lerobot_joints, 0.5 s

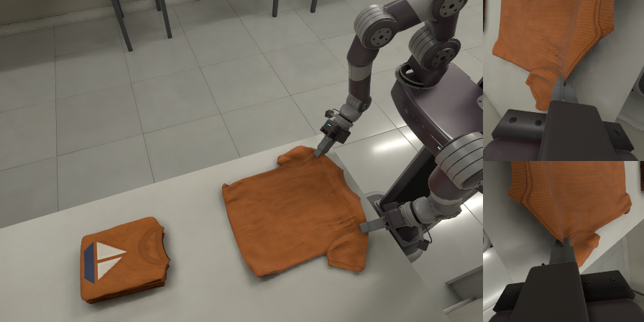R joints 13 22 83 92 -27 -57 -79, 359 -169 844, 63 25 -73, 77 -9 63, 2. L joints 0 44 54 111 -16 -71 -79, 357 134 842, 63 -25 -74, -78 -10 -62, 3. Torso joints 781. Base. Camera 847 363 1732, -19 -55 -82, -94 33 0
{"right_j1.pos": 12.7, "right_j2.pos": 21.7, "right_j3.pos": 83.0, "right_j4.pos": 91.6, "right_j5.pos": -27.1, "right_j6.pos": -56.9, "right_j7.pos": -79.2, "right_grip.pos": 3, "left_j1.pos": 0.3, "left_j2.pos": 44.4, "left_j3.pos": 54.5, "left_j4.pos": 111.5, "left_j5.pos": -15.6, "left_j6.pos": -71.3, "left_j7.pos": -79.3, "left_grip.pos": 3, "t1.pos": 781.0, "forward.pos": 0.0, "left.pos": 0.0, "turn_left.pos": 0.0}

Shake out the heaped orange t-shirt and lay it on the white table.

{"right_j1.pos": 13.0, "right_j2.pos": 24.2, "right_j3.pos": 84.2, "right_j4.pos": 89.4, "right_j5.pos": -26.8, "right_j6.pos": -57.7, "right_j7.pos": -80.1, "right_grip.pos": 0, "left_j1.pos": -0.4, "left_j2.pos": 46.4, "left_j3.pos": 55.5, "left_j4.pos": 109.9, "left_j5.pos": -14.5, "left_j6.pos": -72.2, "left_j7.pos": -79.6, "left_grip.pos": 2, "t1.pos": 781.2, "forward.pos": 0.1, "left.pos": 0.0, "turn_left.pos": 0.0}
